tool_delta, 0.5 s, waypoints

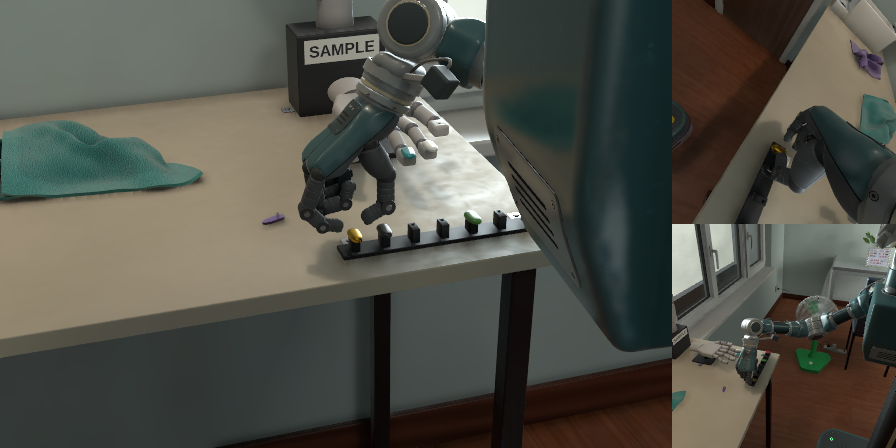R 9 503 962, 13 99 -2, -95 12 -28, 9, tips 18 29 107, 18 64 108, 7 43 74, -10 40 66, -21 39 60. Base. Camera 534, -1 46 89, 100 2 0

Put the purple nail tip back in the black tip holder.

R471515473499498536499t500499500i500500500m500500500l500500500 B500500500
